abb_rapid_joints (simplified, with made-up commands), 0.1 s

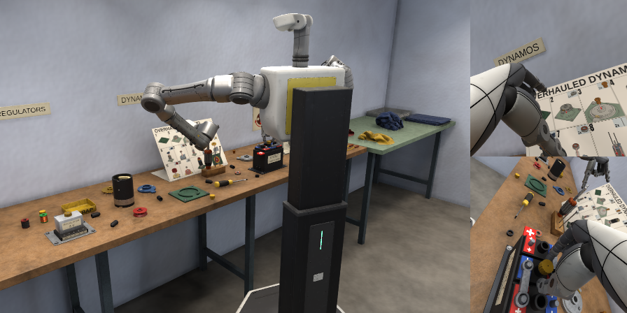R joints 88 53 -128 87 -7 31 70, 602 -162 964, 1 0 -100, -6 100 0, 19, tips 14 26 134, 16 75 135, 7 46 79, -11 44 70. L joints 62 65 -110 117 -21 -94 150, 639 329 1040, 71 12 -69, -56 -49 -67, 73, tips 9 10 133, 17 -110 135, 7 -47 80, -11 -44 71. Torso joints 848. Base. Camera -1272 823 1538, 88 -36 -30, -38 -93 1
T_ROB_R: MoveAbsJ [87.9,52.6,-127.6,87.4,-6.9,30.9,70.3], v10, fine, tool0;
T_ROB_R: g_MoveTo 19.1;
T_ROB_R: Set_thumb [14.5,25.6,133.8];
T_ROB_R: Set_index [16.3,75.5,135.2];
T_ROB_R: Set_middle [6.9,46.4,78.6];
T_ROB_R: Set_ring [-11.1,43.7,70.4];
T_ROB_L: MoveAbsJ [61.8,65.3,-109.9,117.3,-20.8,-93.7,149.6], v10, fine, tool0;
T_ROB_L: g_MoveTo 72.9;
T_ROB_L: Set_thumb [8.7,10.3,132.9];
T_ROB_L: Set_index [16.7,-110.3,134.9];
T_ROB_L: Set_middle [6.9,-47.3,80.0];
T_ROB_L: Set_ring [-10.7,-43.7,71.3];
Set_torso [848.1];
Set_base [0.0,0.0,0.0];

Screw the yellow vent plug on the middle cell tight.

T_ROB_R: MoveAbsJ [88.2,43.9,-127.9,71.7,-13.5,57.2,53.5], v800, fine, tool0;
T_ROB_R: g_MoveTo 18.2;
T_ROB_R: Set_thumb [14.5,26.6,133.8];
T_ROB_R: Set_index [16.1,74.9,135.2];
T_ROB_R: Set_middle [6.2,46.5,79.8];
T_ROB_R: Set_ring [-11.1,43.7,70.6];
T_ROB_L: MoveAbsJ [61.8,65.4,-109.9,117.4,-20.8,-93.7,149.6], v10, fine, tool0;
T_ROB_L: g_MoveTo 72.6;
T_ROB_L: Set_thumb [9.1,9.6,133.0];
T_ROB_L: Set_index [16.9,-111.9,134.5];
T_ROB_L: Set_middle [6.9,-47.3,80.1];
T_ROB_L: Set_ring [-10.7,-43.2,70.6];
